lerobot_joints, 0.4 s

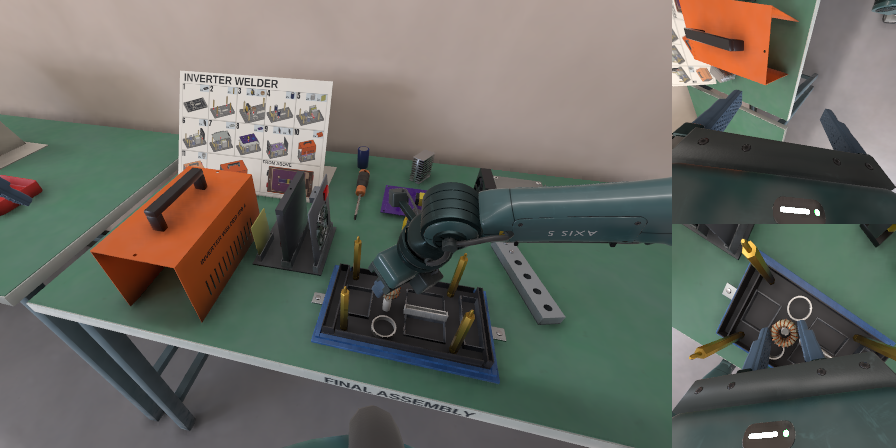R joints 95 31 -107 111 -107 61 48, 455 -48 879, 27 21 -94, 61 -79 0, 37. L joints 126 106 -91 134 -85 99 -72, 308 407 1067, 43 -1 -90, -89 17 -42, 110. Torso joints 361. Base. Head 6 41. Camera 113 8 1298, 75 8 -65, 10 -99 0
{"right_j1.pos": 94.6, "right_j2.pos": 31.1, "right_j3.pos": -106.9, "right_j4.pos": 110.8, "right_j5.pos": -106.7, "right_j6.pos": 60.7, "right_j7.pos": 47.6, "right_grip.pos": 34, "left_j1.pos": 126.3, "left_j2.pos": 106.3, "left_j3.pos": -91.0, "left_j4.pos": 134.0, "left_j5.pos": -84.8, "left_j6.pos": 98.6, "left_j7.pos": -71.7, "left_grip.pos": 100, "t1.pos": 361.4, "forward.pos": 0.0, "left.pos": 0.0, "turn_left.pos": 0.0, "pan.pos": 5.8, "tilt.pos": 40.6}

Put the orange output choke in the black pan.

{"right_j1.pos": 93.7, "right_j2.pos": 31.0, "right_j3.pos": -107.4, "right_j4.pos": 111.0, "right_j5.pos": -108.0, "right_j6.pos": 60.2, "right_j7.pos": 48.3, "right_grip.pos": 0, "left_j1.pos": 126.3, "left_j2.pos": 106.3, "left_j3.pos": -91.0, "left_j4.pos": 134.1, "left_j5.pos": -84.8, "left_j6.pos": 98.6, "left_j7.pos": -71.7, "left_grip.pos": 100, "t1.pos": 361.4, "forward.pos": -0.1, "left.pos": 0.0, "turn_left.pos": 0.0, "pan.pos": 5.8, "tilt.pos": 40.6}
